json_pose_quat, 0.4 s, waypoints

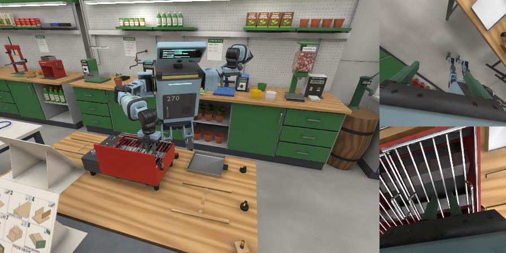R 611 -260 1018, -1 0 -100, 50 86 0, 25. L 298 314 1258, 0 0 -100, 0 -100 0, 110. Base. Camera 1495 -263 1615, -86 21 -46, 24 97 0
{"right": {"position": [0.611, -0.260, 1.018], "rotation": [0.003, -0.261, -0.965, 0.002], "gripper": 0.025}, "left": {"position": [0.298, 0.314, 1.258], "rotation": [0.000, 1.000, 0.000, 0.000], "gripper": 0.110}, "base": [0.000, 0.000, 0.000]}

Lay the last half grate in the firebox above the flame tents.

{"right": {"position": [0.611, -0.259, 1.002], "gripper": 0.000}}
